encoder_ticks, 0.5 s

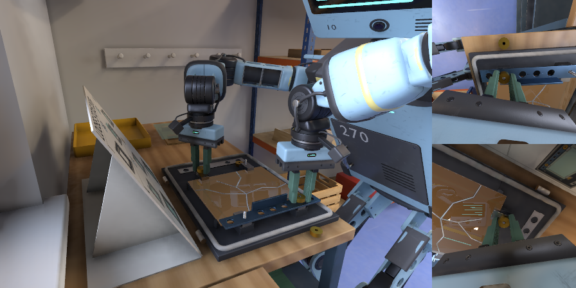R joints 132 33 -98 93 -83 86 -158, 554 -159 55, 0 0 -100, 60 -80 0, 22. L joints 154 21 -118 118 109 -64 159, 414 69 59, 0 1 -100, 96 -29 0, 22. Torso joints 311. Base. Camera 806 459 372, -40 -85 -35, -90 43 1
3544,2424,929,3110,1101,3024,256,22,3796,2283,704,3391,3291,1319,3859,22,311,0,0,2048

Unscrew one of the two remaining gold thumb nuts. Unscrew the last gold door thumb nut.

3544,2428,933,3110,1103,3022,254,37,3797,2283,707,3389,3294,1316,3857,37,311,0,0,2048
